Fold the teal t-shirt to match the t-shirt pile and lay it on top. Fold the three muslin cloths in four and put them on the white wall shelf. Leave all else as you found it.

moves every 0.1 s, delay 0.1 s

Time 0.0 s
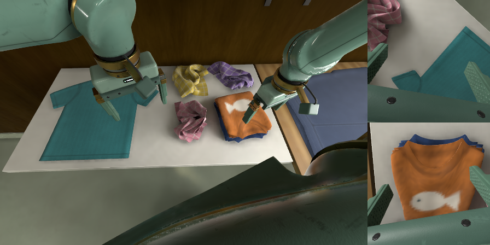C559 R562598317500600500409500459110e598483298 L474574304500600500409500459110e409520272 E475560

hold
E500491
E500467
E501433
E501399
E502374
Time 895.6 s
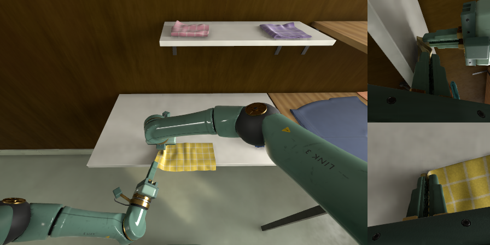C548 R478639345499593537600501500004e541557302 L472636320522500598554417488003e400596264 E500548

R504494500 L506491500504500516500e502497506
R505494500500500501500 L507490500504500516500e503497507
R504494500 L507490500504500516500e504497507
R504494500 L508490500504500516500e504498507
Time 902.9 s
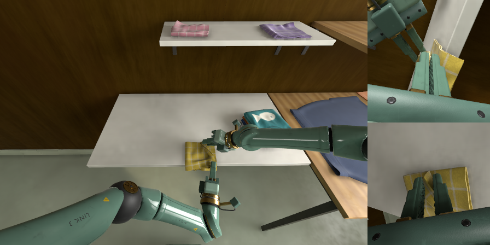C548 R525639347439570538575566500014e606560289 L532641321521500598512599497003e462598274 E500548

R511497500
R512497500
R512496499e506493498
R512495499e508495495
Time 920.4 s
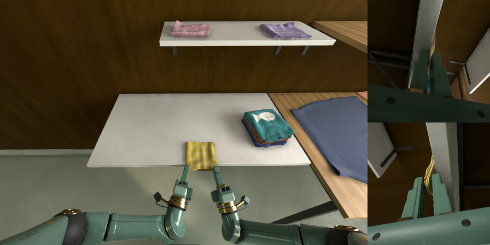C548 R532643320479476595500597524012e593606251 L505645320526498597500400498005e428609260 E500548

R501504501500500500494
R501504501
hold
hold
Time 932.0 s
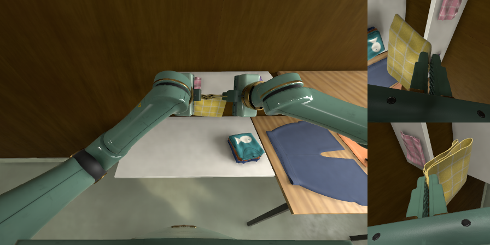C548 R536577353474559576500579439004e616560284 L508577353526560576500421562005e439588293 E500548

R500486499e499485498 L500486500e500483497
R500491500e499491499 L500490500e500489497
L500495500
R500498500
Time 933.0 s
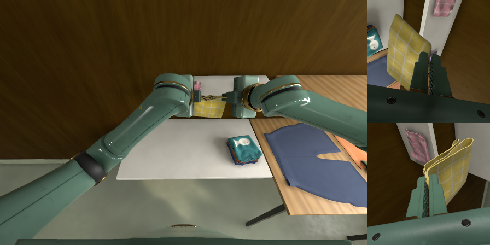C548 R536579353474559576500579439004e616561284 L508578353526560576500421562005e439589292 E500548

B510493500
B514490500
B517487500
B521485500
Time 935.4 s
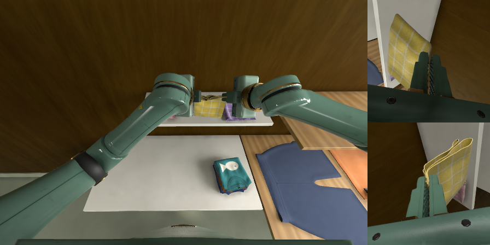C548 R536578353474559576500579439004e616561284 L508578353526560576500421562005e439589292 E500548

hold
hold
hold
hold
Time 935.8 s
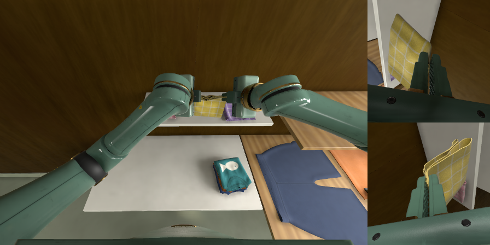C548 R536578353474559576500579439004e615561284 L508578353526560576500421562005e439589292 E500548

hold
hold
hold
hold
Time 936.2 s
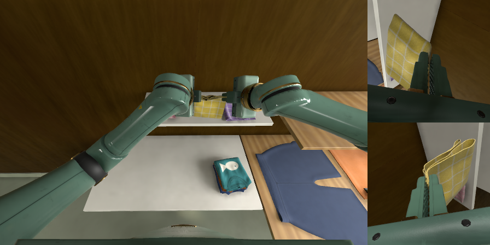C548 R536578353474559576500579439004e615561284 L508578353526560576500421562005e439589292 E500548

hold
hold
hold
hold
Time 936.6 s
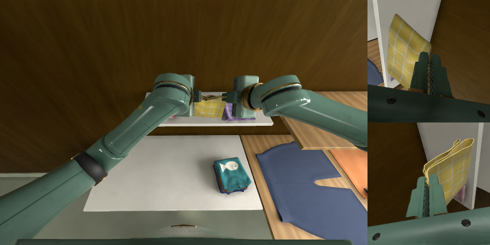C548 R536578353474559576500579439004e615561284 L508578353526560576500421562005e439589292 E500548

R500500507 L500500507
R500500515 L500500515
R500500525501500500500 L499500525501500500500
R500501531502500500500 L499501532502500500500
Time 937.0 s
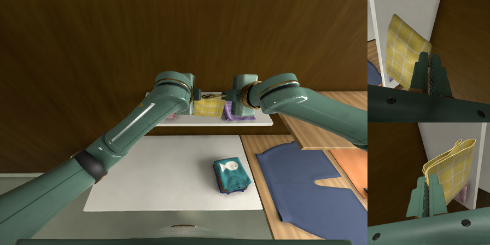C548 R536578357474559576500579439004e614561286 L508578357526560576500421562005e439587294 E500548

R500501533 L499501534
R500501532502500500500 L500501533502500500500
R500501532 L500502531
R501502531 L500502530502501499500
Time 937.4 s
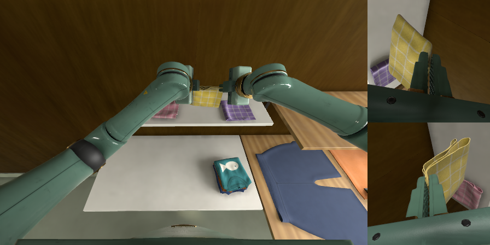C548 R536579371474558578500580440004e609562290 L508579371525558577500420560005e438581298 E500548

R500504531502500500500 L500504530502501499500
R500505530 L499505531
R500507531 L500507531502500500500
R501509531502500500500 L500508531
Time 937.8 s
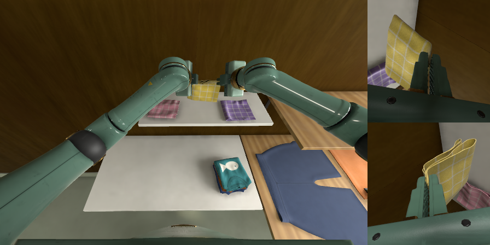C548 R536581384474556578500581442004e603562294 L508581384526557578500419559005e440576301 E500548

R501511529 L500510529
R500511527 L500511527501500500500
R500511523502501500500 L499511523502500500500
R500511519 L499510518
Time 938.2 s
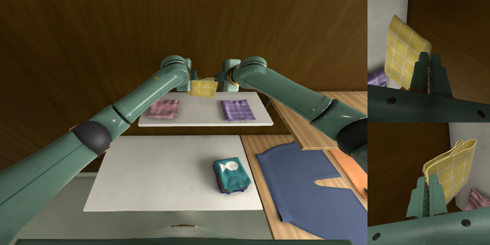C548 R536586396474555579500582443004e596563298 L508586397526555579500418557005e444571303 E500548

R500511514 L500510513
R501509511 L500510510501500500500
R501509508 L501510508
R500509505 L500509505
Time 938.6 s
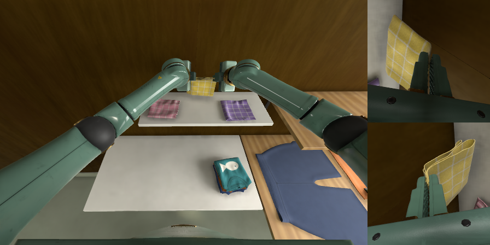C548 R536590402474554580499583444004e592565299 L508590402526554580500417556005e447570304 E500548

R500508501 L499508502
R500507498501500500500 L500507497
R500507493 L500506492501500500500
R500506489501500500500 L500506489
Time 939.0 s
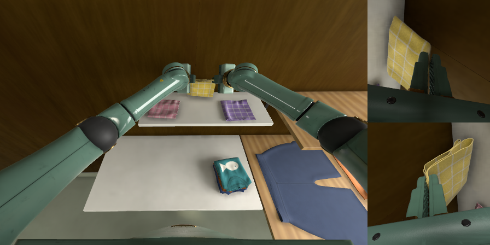C548 R536594403475554581499583445004e592567298 L508594403526554580500417556005e447571303 E500548

R500505487502500500500 L500506488502500500500
R499504486 L500504487
R500504486502500500500 L500504486502500500500
R500503486 L500503486
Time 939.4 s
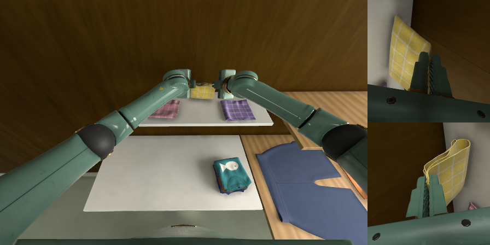C548 R536596398475552582499584446004e595570295 L508596398526552581500416554005e443577301 E500548

R499504486502499500500 L500504486502500500500
R499504486502500500500 L500504486502500500500
R499505486503500500500 L500505486503500500500
R500505486503500500500 L500506486503500500500
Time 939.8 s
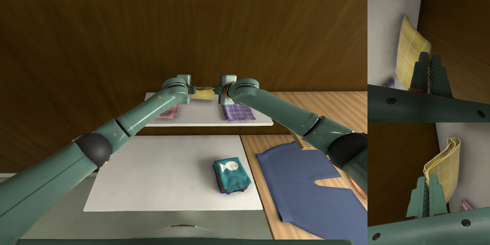C548 R536598392475549583499586449004e598573291 L508598392526549583500414551005e440582298 E500548

R500506486504500500500 L500507487503500500500
R500507487504500500500 L500508487503500500500
R500508487504500500500 L500508487504500500500
R499508487504500500500 L500508488504500500500
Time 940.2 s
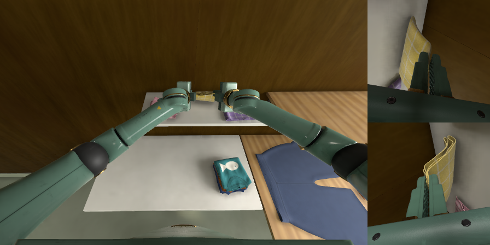C548 R536601387475545586499588453004e601578287 L508601387526546585500412547005e438587294 E500548

R499508488504500500500 L500508488504500500500
R500509489504500500500 L500509488504500500500
R500510489504500500500 L500510489505500500500
R500511489504500500500 L500511489505501500500
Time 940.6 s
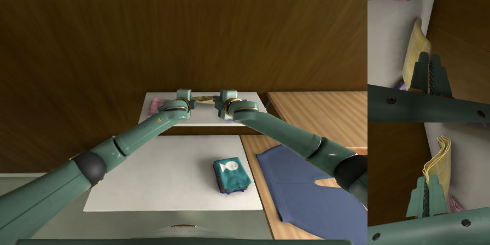C548 R536605382475540588500591458004e602583282 L508605382526541588500409542005e436592289 E500548

R499510490505500500500 L500510490505501500500
R499509490505500500500 L500509491504500500500
R499509490504500500500 L500509491504500500500
R500509491504500500500 L500509491504500500500
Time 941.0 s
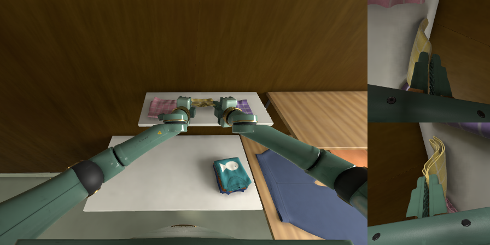C548 R536608378475535590500593463004e602587278 L508608379527536590500407537005e435595286 E500548

R500509492504500500500e500508491 L500510492505500500500
R500509493504500500500 L500509493505500500500
R499507494504500500500 L500508494
R500505496503500500500 L500504495502500500500
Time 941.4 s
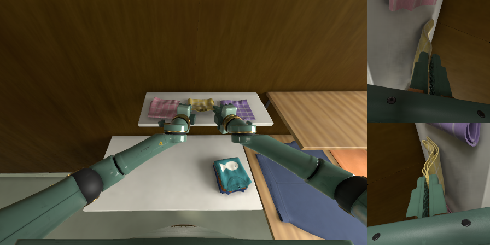C548 R536613375475530592500595469004e602591273 L508613375527529592500405531005e435599282 E500548

R500503497 L500502497
hold
hold
hold
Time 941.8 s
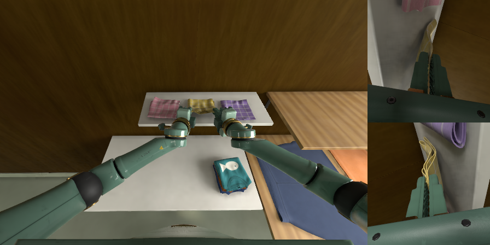C548 R536614374475528593500596471004e601592272 L508614374527529592500404530005e435599281 E500548

R500501499501499500500 L500501499501500500500
R500502498 L500502498502500500500
R500504497502500500500 L500504496502500500500
R500505496503500500500 L500505496502500500500
R500506495503500500500 L500506495503500500500
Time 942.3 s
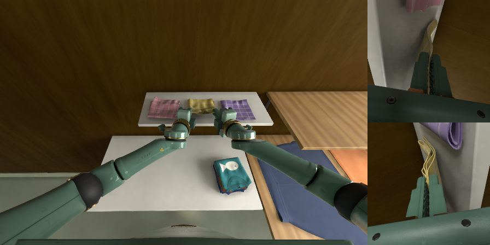C548 R536615373474527593500596472004e601593270 L508615374527527593500404528005e435600280 E500548

R500506495502500500500 L500506495503500500500
R500505496502500500500 L500505496
R500503498502500500500 L500503498502500500500
R500502499 L500502499
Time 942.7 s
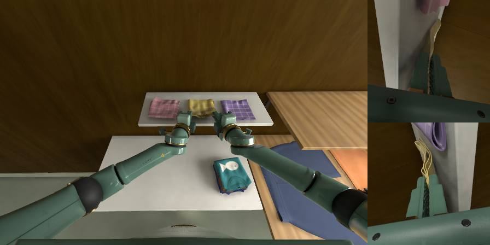C548 R536618372474524594500597475004e600596268 L508617372526524593500403525005e435602278 E500548

hold
hold
hold
R500497499500500500510 L500498499499499500510e499498503
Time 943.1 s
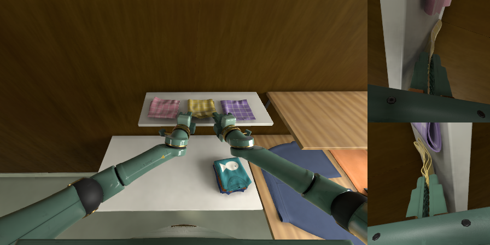C548 R536618372474523594500597476004e600596268 L508618372526523594500403524005e435602278 E500548

R500495499500500500509 L500497498499499500508
L500497499
hold
R501499499 L498499500
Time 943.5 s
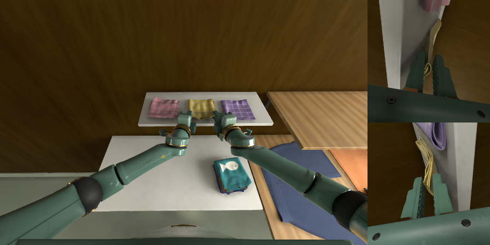C548 R536617371474523594500597476013e600595268 L508617372526524594500403525013e435601279 E500548

R503499498 L496499499
R505499497499500500500 L494499498499500500500
R506499497 L494499496499500500503
R506499496499500500500 L494499495
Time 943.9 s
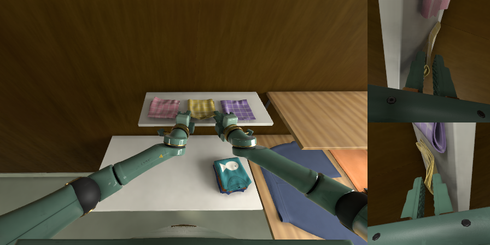C548 R538617371474524594500597475013e602595267 L506617371526524593500403525014e433601278 E500548

R506500495499500500500 L494500495499500500500
R506499494 L494499494
R505499493499500500503 L495499493499500500500
R504499492 L495499492
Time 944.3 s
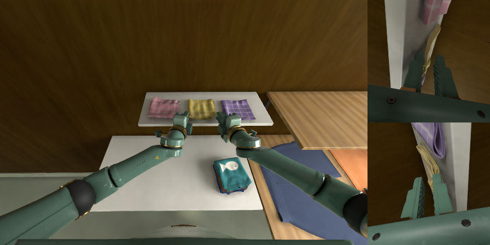C548 R540616368474525593500597474015e605594265 L504617369526526593500404527016e430602276 E500548

R504500491499500500500 L495499492499500500500
R504499490 L496499490
R503498489499500500500 L498499489
R502498488 L498498488
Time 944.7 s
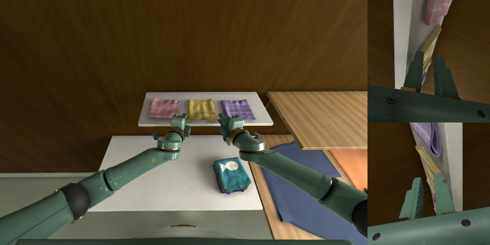C548 R542616364474527593500596473016e608593263 L502617365526527593500404528016e427603274 E500548

R501497487 L498496487500500500503
R501496485 L498496485
R501496485 L499496485
R500496487 L500496487
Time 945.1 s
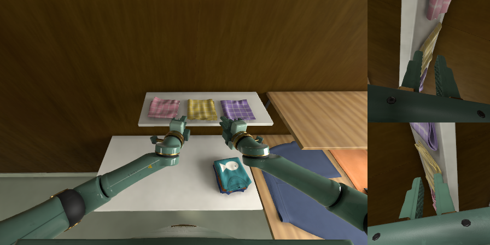C548 R542615359474527593500596472016e610592259 L502615359526527593500404528019e425605271 E500548

R500496491 L500497491
R500498495 L500498495
hold
hold
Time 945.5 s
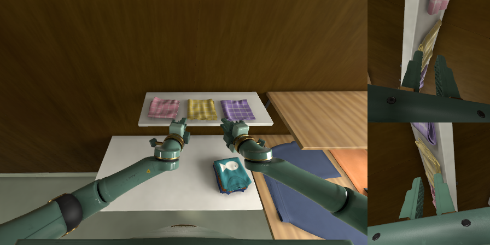C548 R542614356474527593500596472016e611592258 L501614356526527593500404528019e425606269 E500548

hold
R500497499 L494496501499500500497
R499495499500499500500 L488493503497499501500
R498493499500498500500 L482489506495499501500
R497492499 L478487509493499500495e484489510
